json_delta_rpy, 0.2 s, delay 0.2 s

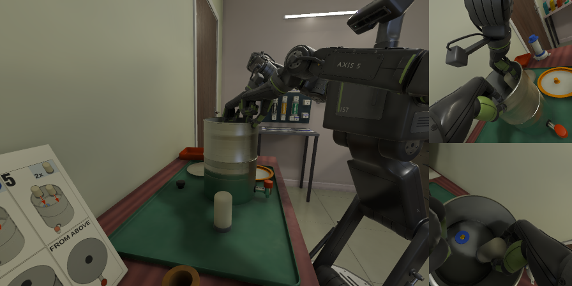R 487 -168 251, 1 0 -100, 84 -55 1, 27, tips 13 17 124, 15 74 125, 6 44 70, -10 40 62, -21 39 56. L 479 -40 281, 10 -24 -97, -37 89 -26, 0, tips 16 -42 123, 17 -53 125, 6 -45 62, -10 -43 56, -22 -42 51. Base. Camera 766 503 359, -28 -93 -23, -96 28 1

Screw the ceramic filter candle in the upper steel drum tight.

{"right": {"position": {"x": -0.3, "y": -0.4, "z": -0.8}, "rotation": {"roll": 0.0, "pitch": 0.1, "yaw": -15.8}, "grip": 0.13, "thumb": {"thumb_x": -0.6, "thumb_y": -3.1, "thumb_z": 0.2}, "index": {"index_x": -0.3, "index_y": 3.0, "index_z": 1.0}, "middle": {"middle_x": 0.0, "middle_y": 0.0, "middle_z": -1.2}, "ring": {"ring_x": 0.1, "ring_y": 1.0, "ring_z": -1.0}, "little": {"little_x": -0.6, "little_y": -0.2, "little_z": -1.5}}, "left": {"position": {"x": -0.1, "y": -0.5, "z": 0.0}}}
